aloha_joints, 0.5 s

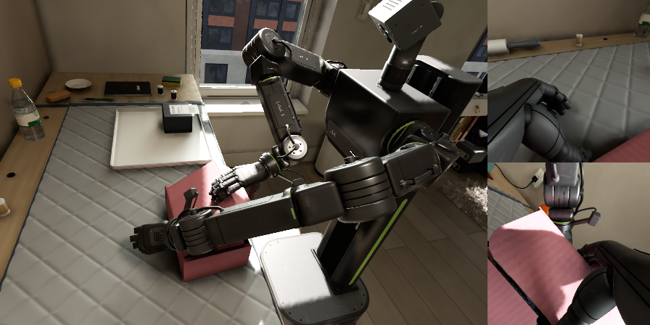R joints 112 -3 -122 112 34 -76 119, 493 110 125, 45 3 -89, 85 27 45, 81, tips 12 -15 100, 18 95 101, 3 95 102, -11 96 99, -24 93 82. L joints 103 25 -142 64 6 19 165, 681 125 69, -9 -65 -76, -100 3 9, 56, tips 12 -6 105, 17 -74 105, 3 -74 105, -10 -75 102, -23 -77 91. Torso joints 637. Base. Camera 672 596 644, -29 -74 -60, -95 27 13
[1.794, 0.440, -2.474, 1.123, 0.104, 0.337, 2.881, 0.69, 0.012, -0.006, 0.105, 0.017, -0.074, 0.105, 0.003, -0.074, 0.105, -0.010, -0.075, 0.102, -0.023, -0.077, 0.091, 1.957, -0.044, -2.122, 1.948, 0.596, -1.321, 2.070, 1.00, 0.012, -0.015, 0.100, 0.018, 0.095, 0.101, 0.003, 0.095, 0.102, -0.011, 0.096, 0.099, -0.024, 0.093, 0.082, 0.637, 0.000, 0.000, 0.000]

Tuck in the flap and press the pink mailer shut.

[1.797, 0.444, -2.474, 1.136, 0.104, 0.326, 2.881, 0.82, 0.014, 0.005, 0.103, 0.017, -0.074, 0.105, 0.003, -0.074, 0.105, -0.010, -0.075, 0.102, -0.023, -0.077, 0.091, 1.918, -0.008, -2.108, 1.800, 0.595, -1.197, 1.941, 1.00, 0.013, -0.009, 0.102, 0.018, 0.092, 0.102, 0.003, 0.093, 0.103, -0.011, 0.090, 0.102, -0.024, 0.088, 0.085, 0.638, 0.000, 0.000, 0.000]
